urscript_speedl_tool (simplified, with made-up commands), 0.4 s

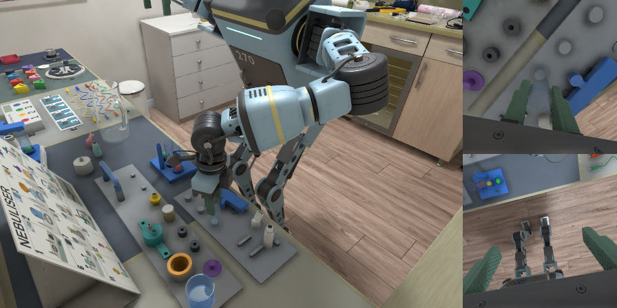R -220 179 969, 0 100 0, -63 0 78, 110. L -40 535 511, 2 100 0, 35 0 94, 27. Base. Camera 613, 0 60 80, 100 0 0

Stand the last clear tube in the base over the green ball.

right: speedl(in_tool([0.000, 0.000, 0.000, 0.00, 0.00, 0.00]), a=5)
right: rq_move(0)
left: speedl(in_tool([0.002, 0.000, -0.048, 0.00, 0.00, 0.00]), a=5)
left: rq_move(196)
set_base([0.000, 0.000, 0.000])
